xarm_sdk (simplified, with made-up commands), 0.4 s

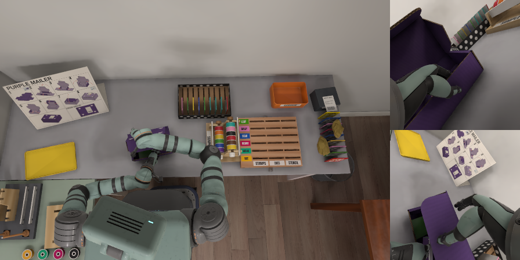R 397 82 999, -16 -6 -99, 75 64 -16, 76, tips 14 -3 104, 17 86 105, 4 86 105. L 345 18 836, 25 -14 -96, -96 13 -27, 0, tips 13 -40 103, 19 -52 104, 5 -47 104. Base. Camera 102 -189 2206, 27 0 -96, -3 -100 -1
right.set_servo_cartesian([396.9, 82.2, 998.8, -170.8, -3.0, 130.1])
right.set_gripper_position(801)
right.move_thumb(13.7, -2.7, 103.9)
right.move_index(17.5, 85.9, 105.3)
right.move_middle(3.9, 85.7, 104.8)
left.set_servo_cartesian([345.3, 17.8, 835.8, -164.5, -6.0, -99.2])
left.set_gripper_position(0)
left.move_thumb(13.3, -39.9, 103.2)
left.move_index(18.7, -52.0, 103.6)
left.move_middle(4.8, -46.9, 103.9)
base.move(0.0, 0.0, 0.0)

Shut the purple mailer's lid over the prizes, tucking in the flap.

right.set_servo_cartesian([428.3, 87.7, 1020.9, -168.5, -5.9, 127.6])
right.move_thumb(15.2, -2.6, 104.9)
right.move_index(17.5, 85.9, 105.4)
right.move_middle(3.9, 85.8, 104.8)
left.set_servo_cartesian([345.4, 17.2, 835.7, -171.4, -8.4, -98.3])
left.move_thumb(12.3, -67.2, 86.0)
left.move_index(18.2, -42.2, 99.7)
left.move_middle(4.7, -33.7, 96.8)
base.move(0.2, 0.0, 0.0)
